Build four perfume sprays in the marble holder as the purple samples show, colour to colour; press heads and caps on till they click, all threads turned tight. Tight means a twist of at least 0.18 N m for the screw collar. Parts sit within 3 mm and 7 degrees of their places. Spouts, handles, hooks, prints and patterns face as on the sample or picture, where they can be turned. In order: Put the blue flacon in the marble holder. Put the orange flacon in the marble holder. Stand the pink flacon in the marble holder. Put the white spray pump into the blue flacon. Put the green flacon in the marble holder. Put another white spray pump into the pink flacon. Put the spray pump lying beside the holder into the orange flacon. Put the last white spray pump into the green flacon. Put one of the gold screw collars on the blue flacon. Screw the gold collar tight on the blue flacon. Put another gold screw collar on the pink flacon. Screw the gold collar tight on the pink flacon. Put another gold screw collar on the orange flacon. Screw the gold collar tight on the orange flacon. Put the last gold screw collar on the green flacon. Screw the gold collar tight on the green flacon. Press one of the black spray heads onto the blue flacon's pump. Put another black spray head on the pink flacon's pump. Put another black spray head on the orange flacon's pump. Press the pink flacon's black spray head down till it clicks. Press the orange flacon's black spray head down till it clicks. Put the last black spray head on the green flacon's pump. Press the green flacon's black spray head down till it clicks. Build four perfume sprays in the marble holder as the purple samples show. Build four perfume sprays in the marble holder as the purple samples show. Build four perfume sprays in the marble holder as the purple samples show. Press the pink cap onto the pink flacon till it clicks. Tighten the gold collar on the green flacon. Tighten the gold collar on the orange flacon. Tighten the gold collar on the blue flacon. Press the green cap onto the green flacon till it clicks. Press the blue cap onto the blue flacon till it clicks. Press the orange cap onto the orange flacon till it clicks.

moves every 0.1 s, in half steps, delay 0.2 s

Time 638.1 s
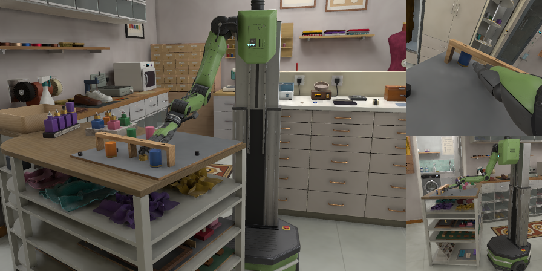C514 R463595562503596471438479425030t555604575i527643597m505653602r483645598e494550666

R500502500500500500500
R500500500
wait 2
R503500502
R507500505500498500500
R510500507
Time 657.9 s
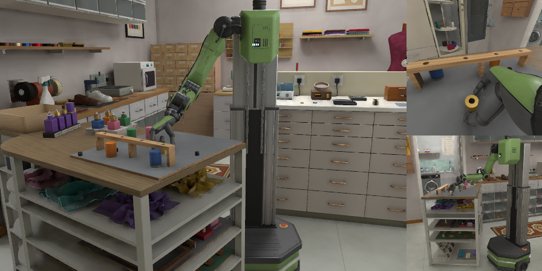C514 R461588565517586452406500466029t516516624i515577626m506543573r490541565e482545672

Rt500514498i501488498m500500497
R498492499503498502500t500508499i501494499
R498476496507496507500t500499500i500502500m500500501r500500501
R497462493512492514500t499492501i499508501m500500502r500500503
R497458493519488518500t499490501i499509501m500500502
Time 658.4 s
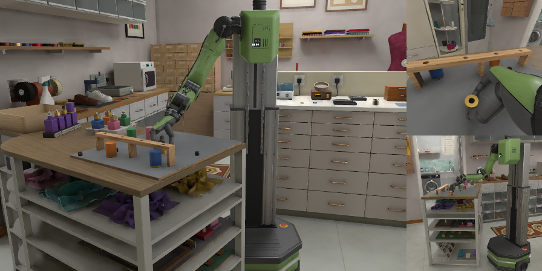C514 R461588565517586453406500465014t516527623i516567624m506543570r490541563e482546671

R497464493523484519500i499507501m500500503
R496474495527482521500
R498484496528480519500
R500490497527480517500
R500496500527480514500
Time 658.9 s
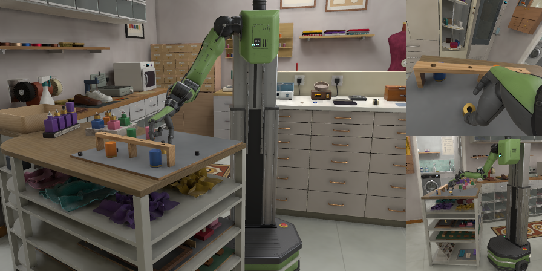C514 R460580565508595469411493454028t515517624i515577626m506543574r490541566e481544665

R500500500525482513500
R502504501520484509500
R502508501517486507500
R500508503515488506500
R502506501512490504500
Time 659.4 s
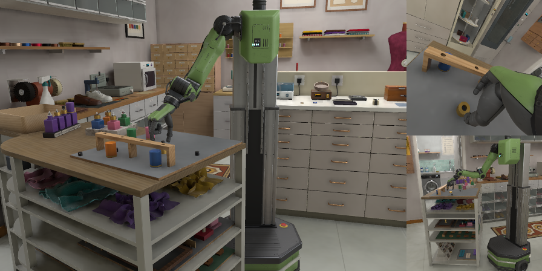C514 R459579565500600492421495439029t515516624i515577626m506543574r490541566e483543659

R502504501506494502500
hold
hold
R500500500500500500500
hold
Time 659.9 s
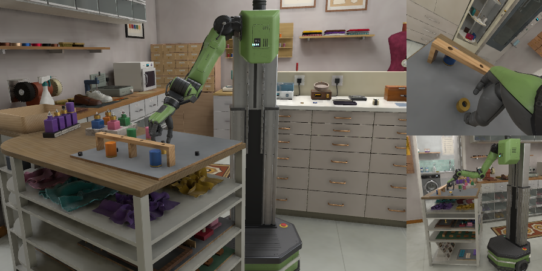C514 R459581566497600500426498433029t515516624i515577626m506543574r490541566e484543657

R501506498
R503516495500500497500
R506524492500498497500
R506524492500498497500
R505524496
R504520498500500497500
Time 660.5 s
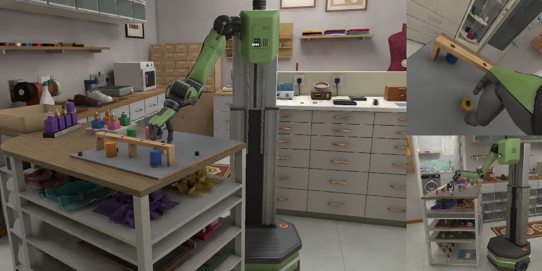C514 R460584565499600500427499432029t515516624i515577626m506543574r490541566e485543656

R500514500
R500506500
hold
hold
Rt500509500i500491500
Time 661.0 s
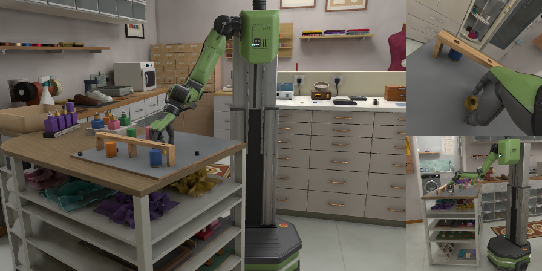C514 R460588565500600500427500432029t515516624i515577626m506543574r490541566e486544656

Rt500513500i500488500
Rt500512500i500487500
Rt500509500i500493500
Rt501501499i501496498
R500500500t501506498i502491497m500500498r500500498
Rt501511497i502486496m500500497r500500497
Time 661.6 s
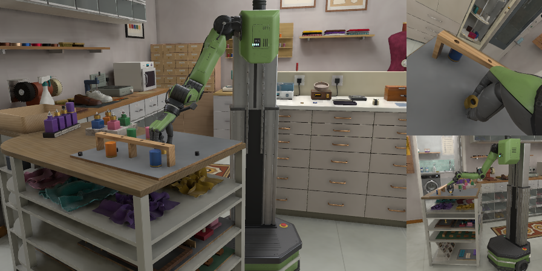C514 R460588565500600500427500432014t515526625i514567626m506543574r490541566e486544656

Rt500513497i501488497m500500497
Rt501514497i502488497m500500497r500500497
Ri502488497m500500497r500500497
Rm500500497
Rm500500497r500500497
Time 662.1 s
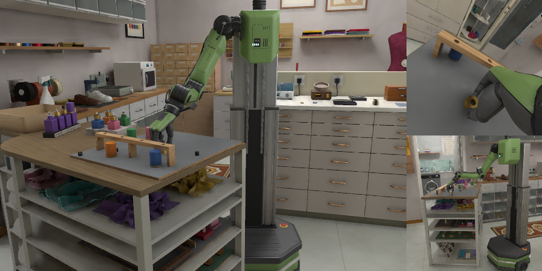C514 R460588565500600500427500432014t515526624i515565625m507543571r490541562e486544656

hold
R500492500m500500497r500501497
R500480500
R500470500500502503500m500500497
R500466500m500501498r499501499
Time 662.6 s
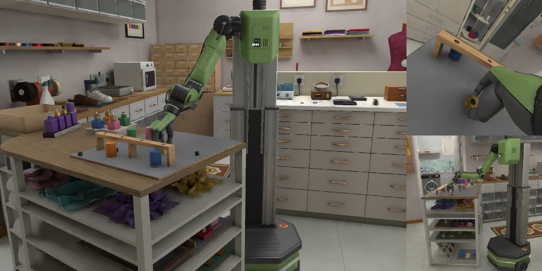C514 R460587565500600500427500432013t515526624i515566625m507543566r490541558e486544656

R500474500500502500500
R502488501500502500500
R502500501
hold
hold
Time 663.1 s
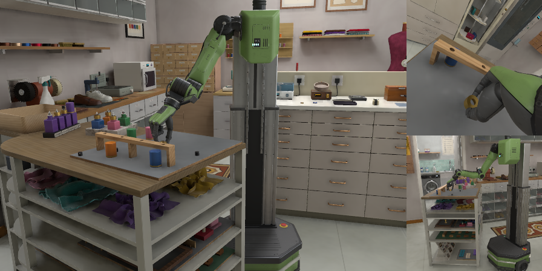C514 R460581565499600500425499433014t515526624i515566625m507544563r489542556e485543655

hold
R500502500
R500506500
R500510500500498500500
R502512501
R502510501
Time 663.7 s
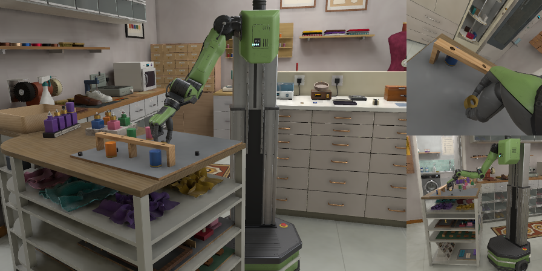C514 R460582565499600500426499433014t515526624i515566625m507544563r489542556e485543655

R500510500
R500512500
R500512500498500499500
R500512500
R500510500
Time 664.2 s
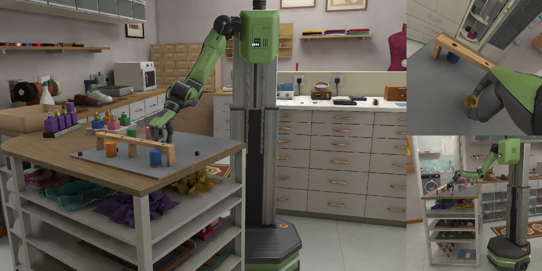C514 R460585565500600500426500433014t515526624i515566625m507544563r489542556e485543656

R500510500501500498500
hold
hold
R500500500
hold
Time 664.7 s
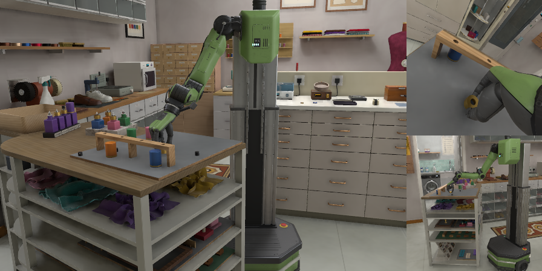C514 R460588565500600500426500433014t515526624i515566625m507544563r489542556e486544656

Rt500510498i501490498
Rt500503499i500497499
Rt500499500i500501500
Rt500498500i500502500
Rt500497500i500503500
Rt500496500i500504500
Rt500494500i500506500m500499505r500499504
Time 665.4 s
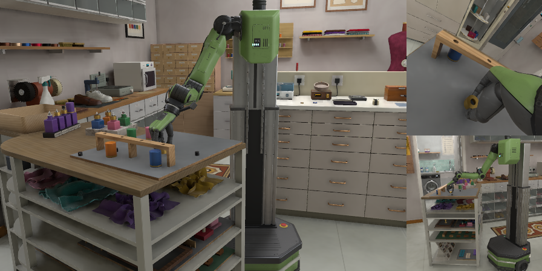C514 R460588565500600500426500433017t515524625i515568626m507544563r489542556e486544656

Rt500496500m500499507r500499505
Rm500499507r501499505
Rm500500505r501499505
Rm500500504r500499505
hold
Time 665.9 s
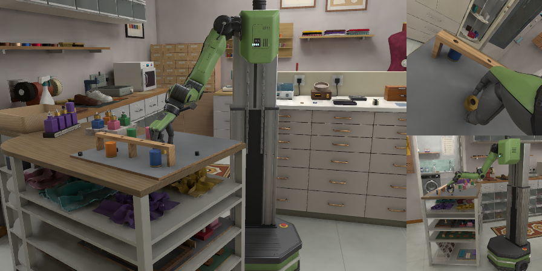C514 R460588565500600500426500433025t515519624i515575626m507543571r490541562e486544656

hold
R500484500500502500500t500497500i500503500
R499468502499502502500
R498458503499502504500t500498500
R495464507
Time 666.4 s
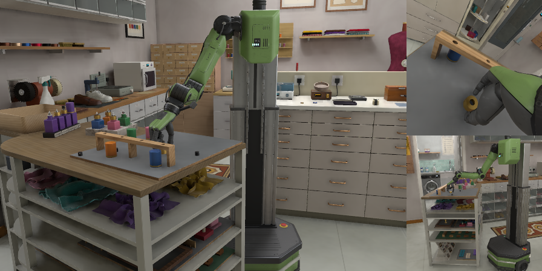C514 R460586565500600500425500433028t515517624i515576626m507543574r490540566e486543656

R494482508502498504500
R494498508
R497506505500498503500
hold
hold
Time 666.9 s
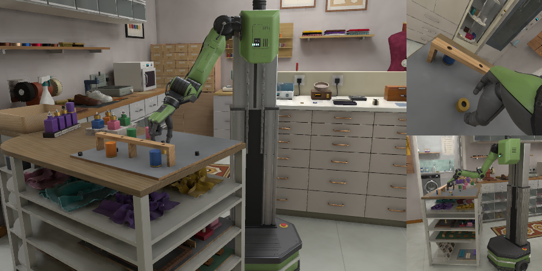C514 R459581567497600500426498433029t515516624i515578626m507543574r490540566e484543657

R500500500
R500502500500500500500
R503510495501500498500
R507520493501500496500
R509526491
R507526493500498497500
R505522496
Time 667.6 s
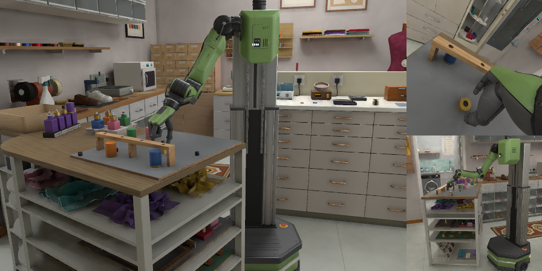C514 R459583566498600501426499433029t515516624i515578626m507543574r490540566e484543656

R503516500
R500510500498500499500
hold
hold
hold
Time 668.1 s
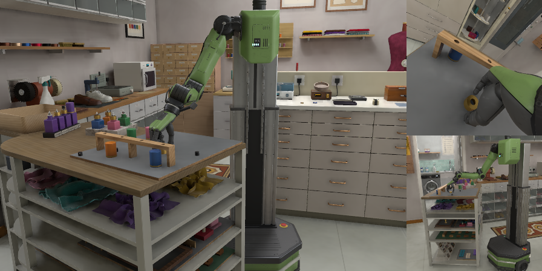C514 R460588565500600500427500432029t515516624i515578626m507543574r490540566e486544656

Rt500509500i500491500
Rt500513500i500487500
Rt500512500i500486500
Ri500493500
Rt501502499i501495498
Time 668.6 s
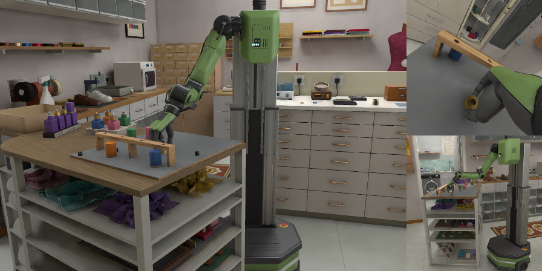C514 R460588565500600500427500432015t515526625i515568626m507543574r490540566e486544656

Rt501507498i502491497m500500498r500500498
Rt501512496i502487496m500500497r500500497
Rt501514496m500500497
Rt501514496i502487496m500500497r500500497
Rm500500497r500500497
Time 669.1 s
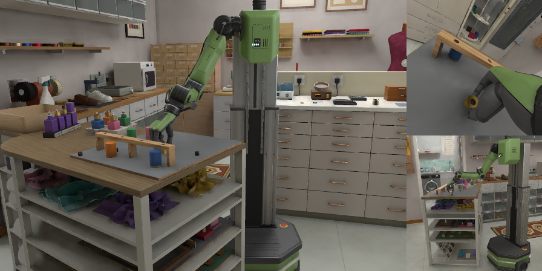C514 R460588565500600500427500432013t515526624i515565625m507543572r490540563e486544656

Rt500513497m500500497
Rm500500497r500501497
hold
R501490498m500500497r500501497
R501476498502502501500
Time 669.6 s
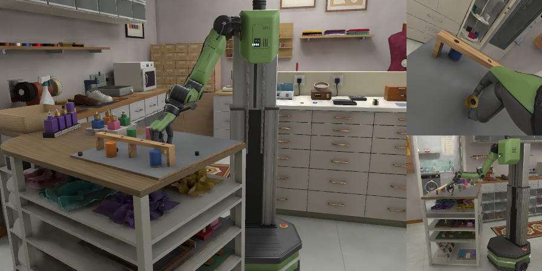C514 R460588565500600500427500432013t515526624i516565625m507543567r490541559e486544656

R501456498
R501440498500504503500t501514497m500501498r500501499
R501426498500506503500
R500416500500506503500
R500414500500504503500
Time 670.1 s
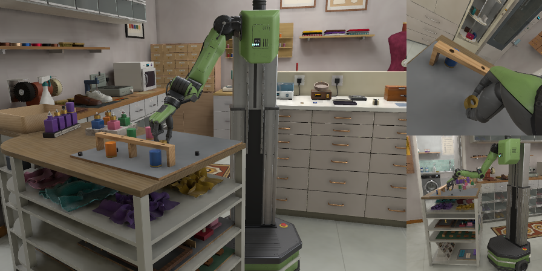C514 R460578565498600500425499434014t515526624i516565625m507544564r490542556e485542655

R500418500500504503500
R502426501500504503500
R502436501502504501500
R502454501502502501500
R500476500
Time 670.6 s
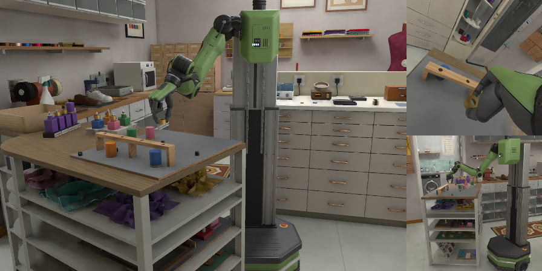C514 R460558565496600500422497437014t515526624i516565625m507544563r490543556e482538650

hold
hold
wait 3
B500500494
B500500483
B500500470
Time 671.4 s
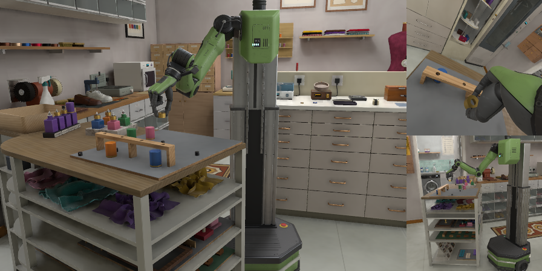C514 R460554565495600501422497437014t515526624i516565625m507544563r490543556e481537647

R498500503 B500500457
B500500447
B500500437
B500500429
R499498502500502500500 B500500423
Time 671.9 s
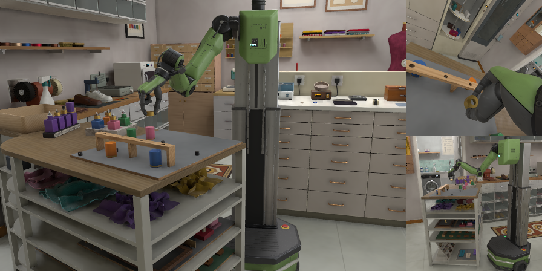C514 R446554578495600502415497447014t515526624i516565625m507544563r490543556e475537658

Rt502514497i501487497m500501500 B500500419
B500500418
R502500501 B500500417
B500500420
B500500423
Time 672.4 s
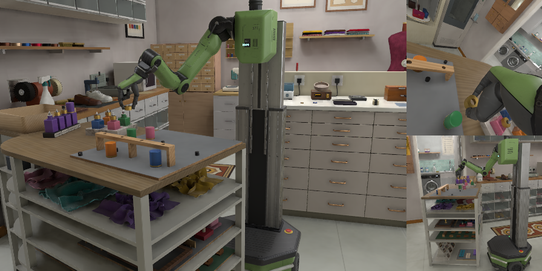C514 R417554615496600503404497472014t516527624i515566626m507545563r490543556e467536684

B500500430
B500500438
R501500498 B500500448
B500500458
B500500471
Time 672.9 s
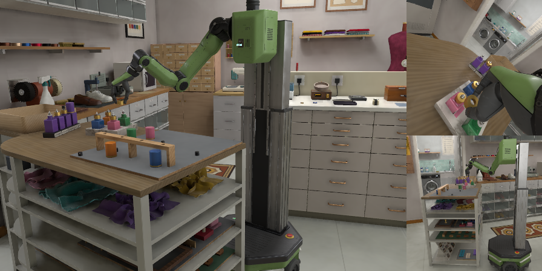C514 R400554657497600504400497498014t516527625i515566626m507545563r490543556e467537710

R500498497 B500500483
R501498496500498500500t500513497
hold
hold
hold
